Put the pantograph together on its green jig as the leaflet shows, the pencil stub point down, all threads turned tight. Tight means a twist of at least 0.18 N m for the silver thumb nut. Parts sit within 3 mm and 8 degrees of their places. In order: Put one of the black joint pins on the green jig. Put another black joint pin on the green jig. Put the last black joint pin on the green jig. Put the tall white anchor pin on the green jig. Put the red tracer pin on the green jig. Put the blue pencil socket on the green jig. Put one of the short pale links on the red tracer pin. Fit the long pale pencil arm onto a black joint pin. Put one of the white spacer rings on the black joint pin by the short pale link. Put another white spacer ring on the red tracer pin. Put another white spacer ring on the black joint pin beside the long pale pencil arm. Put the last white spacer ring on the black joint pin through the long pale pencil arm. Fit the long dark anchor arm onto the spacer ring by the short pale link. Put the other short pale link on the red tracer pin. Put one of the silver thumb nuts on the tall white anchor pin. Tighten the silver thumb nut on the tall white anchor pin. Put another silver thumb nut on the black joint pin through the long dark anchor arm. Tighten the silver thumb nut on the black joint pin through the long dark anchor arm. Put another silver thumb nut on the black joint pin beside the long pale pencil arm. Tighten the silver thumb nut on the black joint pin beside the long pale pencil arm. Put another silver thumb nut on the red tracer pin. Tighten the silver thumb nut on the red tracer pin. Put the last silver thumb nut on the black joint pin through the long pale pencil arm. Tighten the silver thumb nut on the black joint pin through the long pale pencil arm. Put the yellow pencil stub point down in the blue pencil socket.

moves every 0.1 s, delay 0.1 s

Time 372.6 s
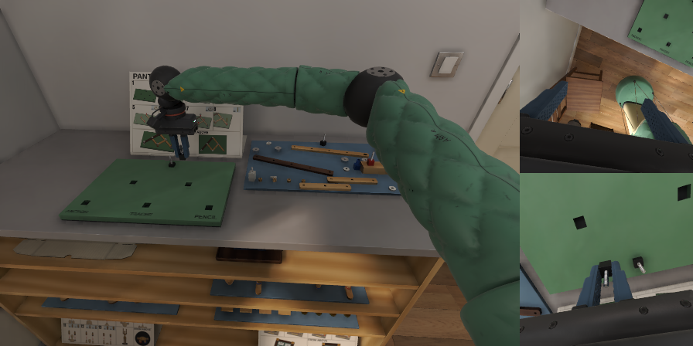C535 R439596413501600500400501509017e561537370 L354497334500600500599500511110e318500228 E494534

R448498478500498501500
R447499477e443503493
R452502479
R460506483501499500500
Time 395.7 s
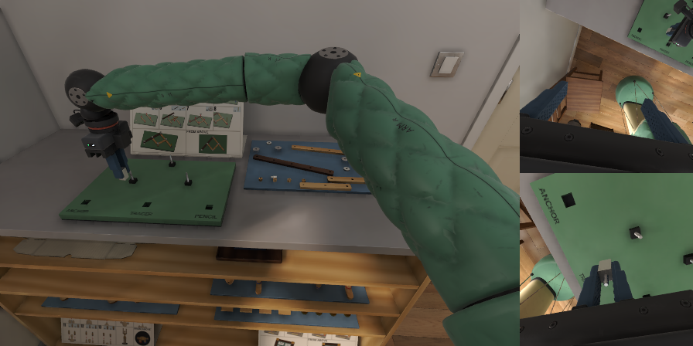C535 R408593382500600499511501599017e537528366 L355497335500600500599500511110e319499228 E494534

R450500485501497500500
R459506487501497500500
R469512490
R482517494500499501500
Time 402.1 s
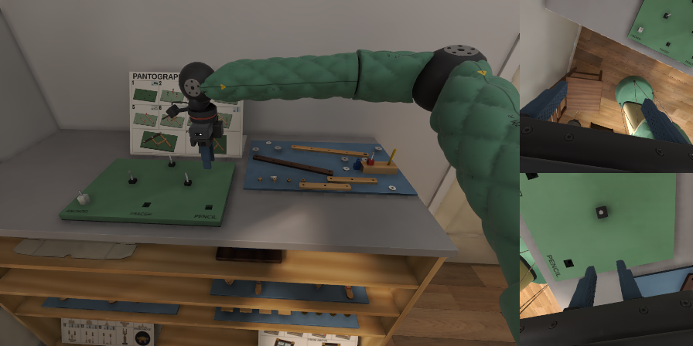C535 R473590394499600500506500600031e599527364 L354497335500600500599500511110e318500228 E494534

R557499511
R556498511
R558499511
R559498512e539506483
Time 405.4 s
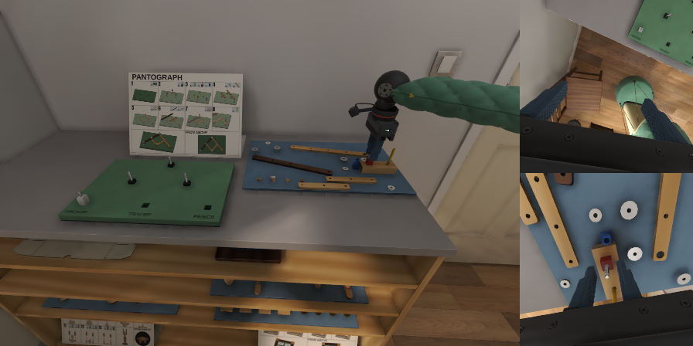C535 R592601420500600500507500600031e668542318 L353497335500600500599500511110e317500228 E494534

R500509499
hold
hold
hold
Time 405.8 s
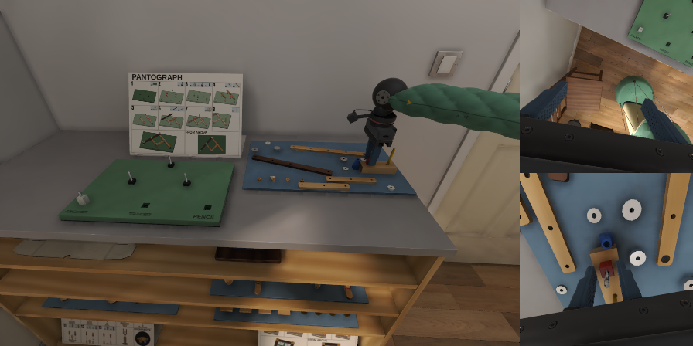C535 R592605420500600500507500600031e668544318 L353497335500600500599500511110e317500228 E494534

R501499499500500500469
hold
hold
hold
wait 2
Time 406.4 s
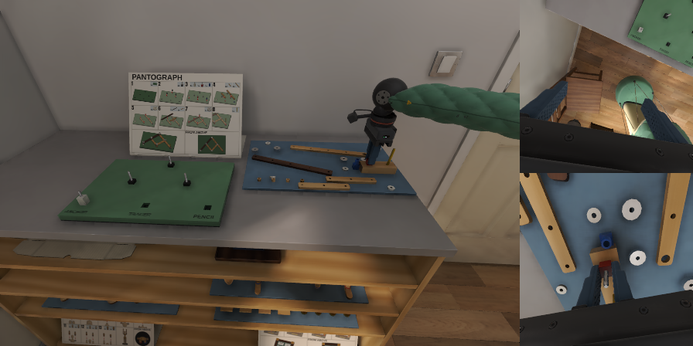C535 R592605420500600500507501600017e668544318 L353497335500600500599500511110e317500228 E494534

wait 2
R500494499
R500488499
R496482498
R490479496e494491506
R478480492e490490511
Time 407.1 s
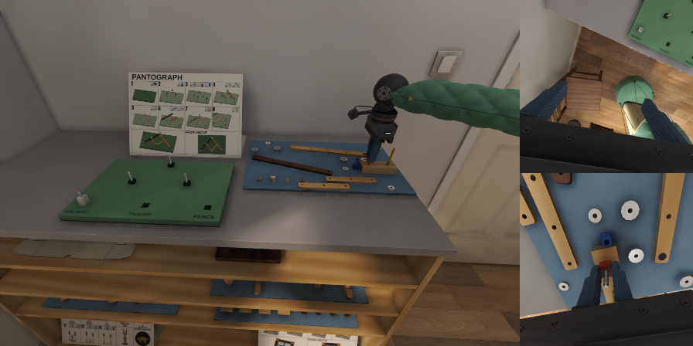C535 R592601419500600500507500600017e668543318 L353497335500600500599500511110e317500228 E494534

R467483489e487492515
R457489487e483493519
R449495485
R446499484
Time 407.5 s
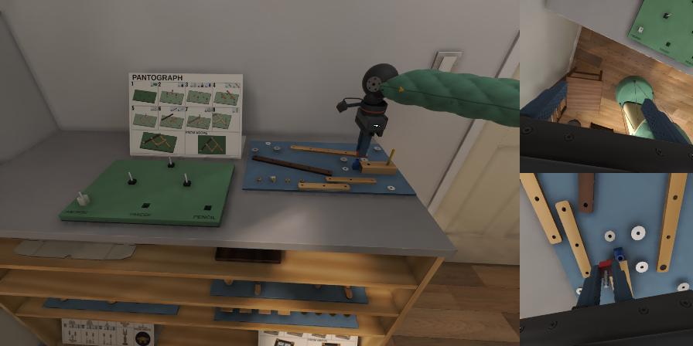C535 R579595416500600500507500600017e664539322 L353497335500600500599500511110e317500228 E494534

R444499483
R447499483e474495526
R447498483e472493526
R447498484e469494527
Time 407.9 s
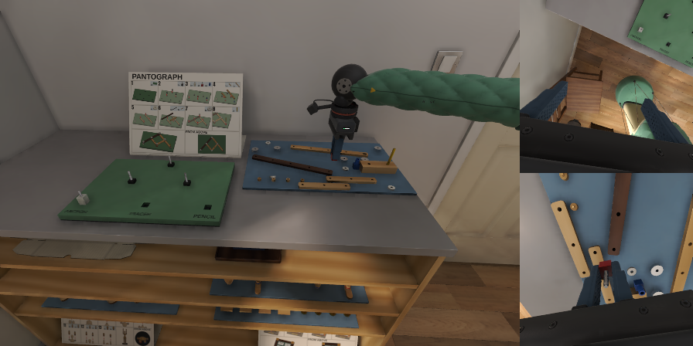C535 R556595409500600499507501600017e656537331 L353497335500600500599500511110e317500228 E494534

R446500484e466495528
R446499484
R445498483
R446499483
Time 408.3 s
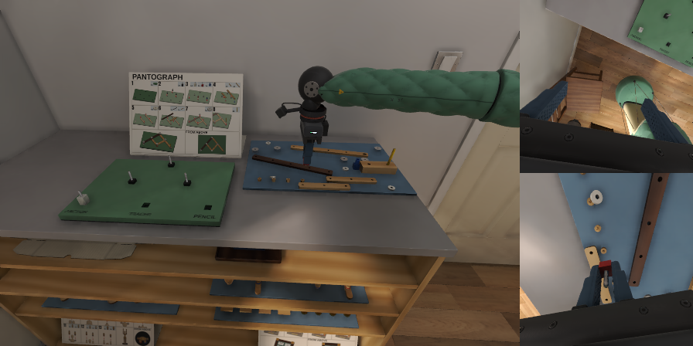C535 R534594403500600500507500600017e644533341 L353497335500600500599500511110e317500228 E494534

R447498484
R446498483e458495525
R447499483e455494524
R447499483e453495523
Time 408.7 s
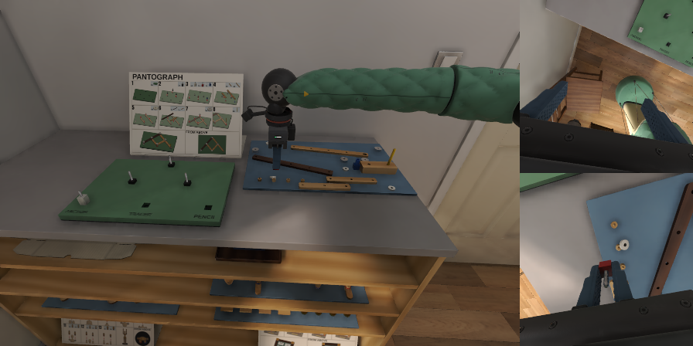C535 R511595397500600499507501600017e629532351 L353497335500600500599500511110e317500228 E494534

R446499484
R447498484
R446498483
R447498484
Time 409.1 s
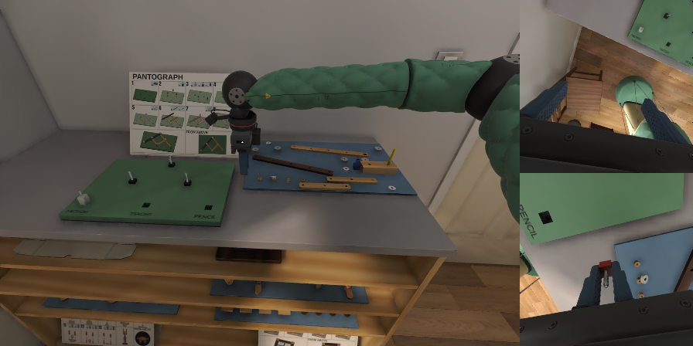C535 R488595390500600499507501600017e611529360 L354497335500600500599500511110e318500228 E494534

R446498484e446498515
R447499484
R446499483
R446499483
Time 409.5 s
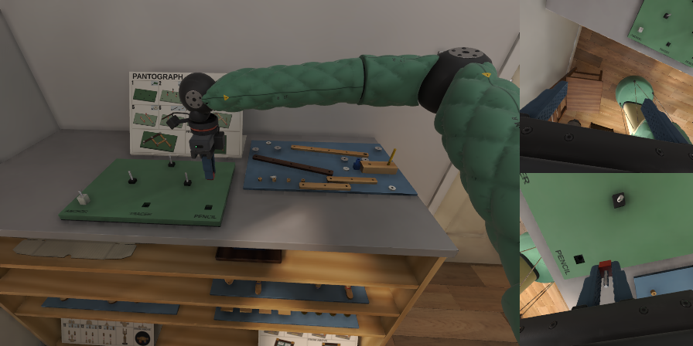C535 R466594384500600499507501600017e590527366 L354497335500600500599500511110e318500228 E494534

R446498483501499500500
R448499484e443502505
R449500484e445501502
R456505486500500501500
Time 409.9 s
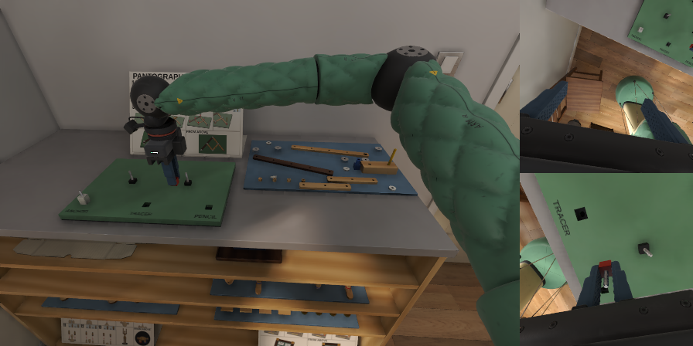C535 R443595378501600500506500600017e569527369 L354497335500600500599500511110e318500228 E494534

R465510489
R478514493
R488516495
R496514498
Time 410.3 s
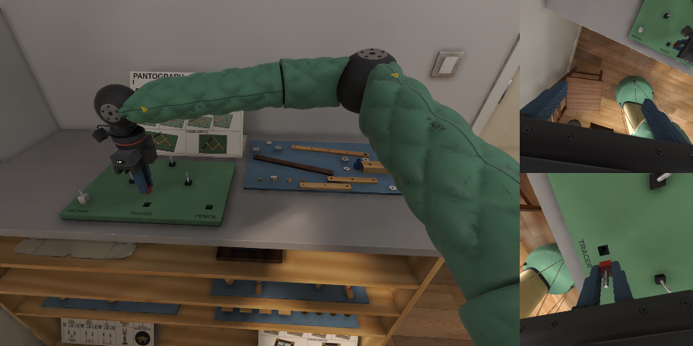C535 R427600373500600500506500600017e553530369 L354497335500600500599500511110e319499228 E494534

R499509499
R501504499
hold
R501499499
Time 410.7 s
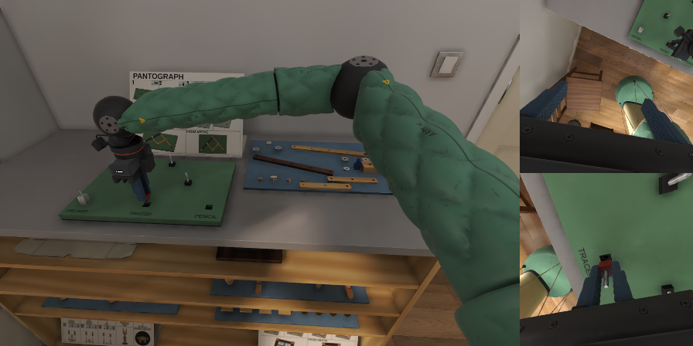C535 R426603373500600500506500600017e552532369 L354497335500600500599500511110e319499228 E494534

hold
hold
R500500500502500498500
R500502501504500496500
R500503500505500495500
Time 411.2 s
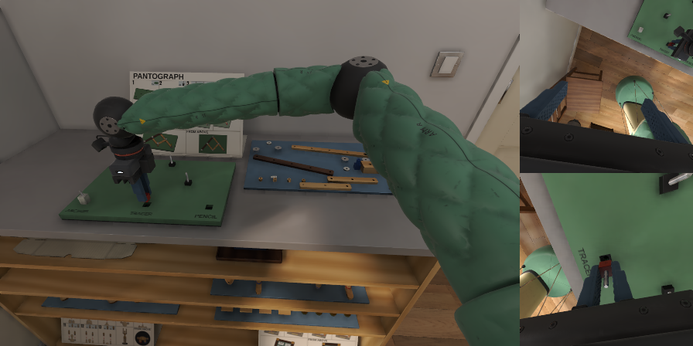C535 R426604373501600501506499600017e551531369 L354497335500600500599500511110e318499228 E494534

R500503499505500495500
R501503499505500495500
R501503499505500495500
R501504498503500496500
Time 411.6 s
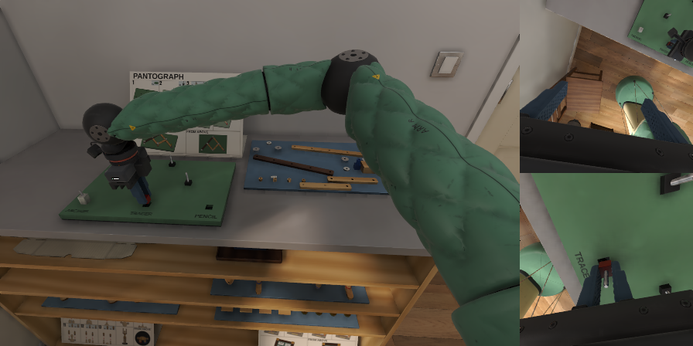C535 R426606374508599507506492600017e546528368 L354497335500600500599500511110e319499228 E494534

R501504498
R500502499
R500500498
hold
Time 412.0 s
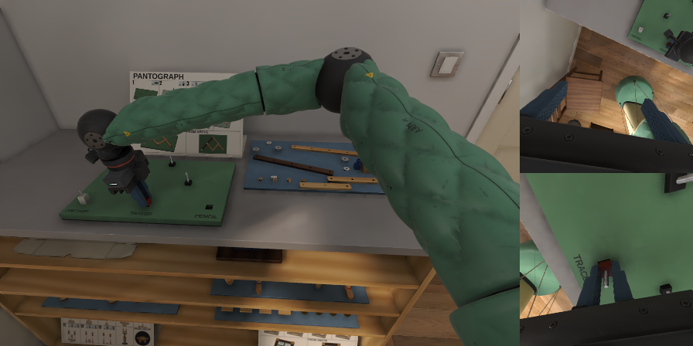C535 R426608373512599510505489599017e544528368 L355497335500600500599500511110e319499228 E494534

R499500497
R499500498500500501500
R500500499499500502500
R501501499496500505500
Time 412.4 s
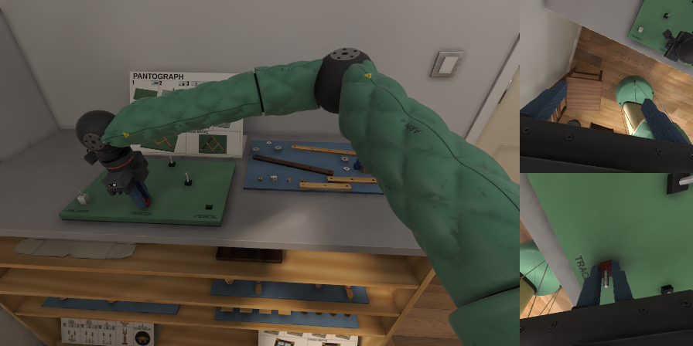C535 R425608373512599510505489599017e543528368 L354497335500600500599500511110e319499228 E494534

R501502500495500507500
R502503500494500507500
R502502500494500507500
R501501500496500505500
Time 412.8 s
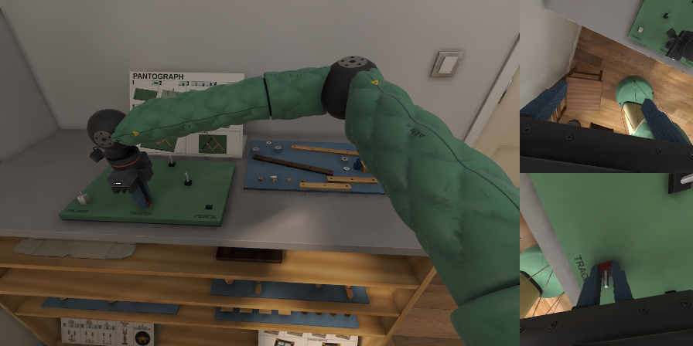C535 R426609373504600504506496600017e548532369 L354497335500600500599500511110e319499228 E494534

hold
R501499499
hold
R501499499500500500514
